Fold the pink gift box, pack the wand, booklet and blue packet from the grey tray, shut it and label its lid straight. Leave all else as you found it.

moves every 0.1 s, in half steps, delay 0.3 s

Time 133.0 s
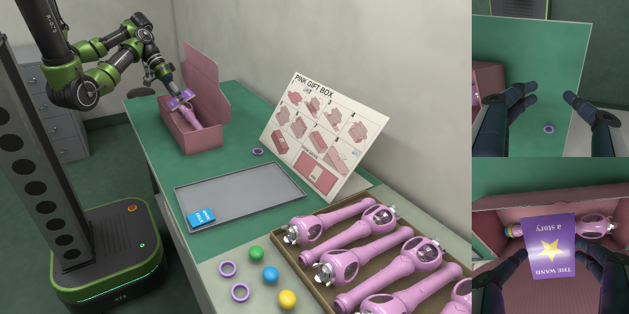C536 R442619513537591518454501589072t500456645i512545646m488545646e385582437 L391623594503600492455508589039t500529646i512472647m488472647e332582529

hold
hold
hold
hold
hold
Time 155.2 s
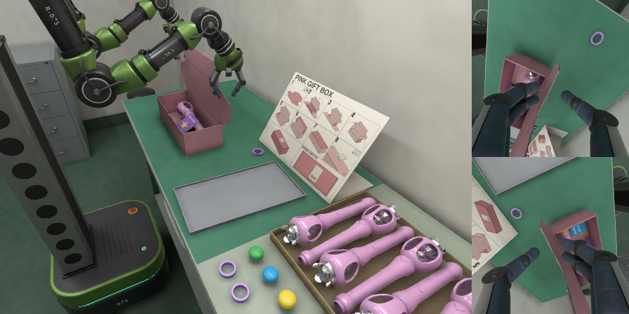C536 R491598475492598516401494488032t500474646i512524646m488524646e404575434 L436599583508598483568507573032t500525646i512476646m488476646e353575536

R499556497500500500500t500501501i500498501m500498501 L499554497t500499501i500502501m500502501
R496534498t500502501i500497501m500497501 L496534498t500498501i500503501m500503501
R496514498t500500502i500498501m500498501 L495514497503500499500t500499502i500502501m500502501
R493504496t500503501i500496500m500496500 L493504496t500497500i500504500m500504500
R491500495t500504500i500495500m500495500 L491500495t500495500i500505500m500505500
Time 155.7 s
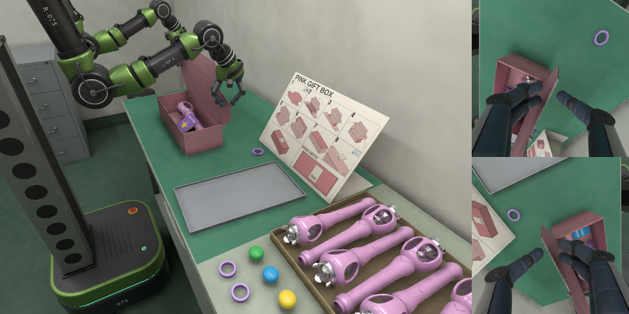C536 R491608475491598517401493488020t500482643i512519645m488519645e402576433 L437608583508598483568507573020t500518644i512481645m488481645e351576535

R488498494t500505500i500495500m500495500 L489498495t500496500i500505500m500505500
R485498494t500505500i500495500m500495500 L487498491t500496500i500505500m500504500
R483498494t500505500i500495500m500495500 L485498490t500496500i500505500m500505500
R482498495t500505500i500495500m500495500 L484498487t500495500i500505500m500505500
R482498495t500505500i500495500m500495500 L486498488t500495500i500505500m500505500
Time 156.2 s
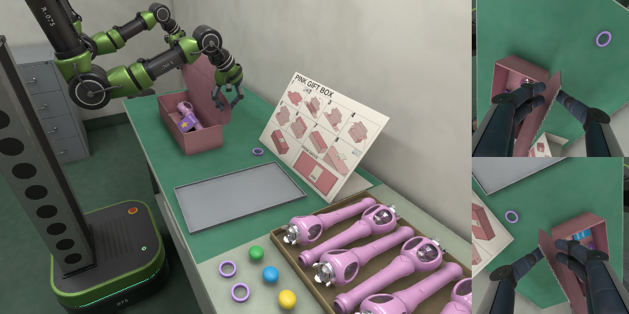C536 R491610474491598517401493488013t500484645i512515647m488514647e400576432 L436610582508598484568506573012t500514645i512485647m488485646e349576533

R484498496t500500499i500495500m500495500 L488500489t500501500i500505500m500505500
R487500498t500499500i500495500m500500499 L491500491t500501500i500505500m500500499
R487500498500508500500t500512494i500493496m500491496 L491500491500492500500t500489495i500507497m500508497
R483498498500524500500t500524488i500486492m500485492 L489498487500478500500t500476488i500514492m500514493
R473498500500542500500t500530482i500482489m500478489 L483498480498458499500t500470482i500519488m500522488
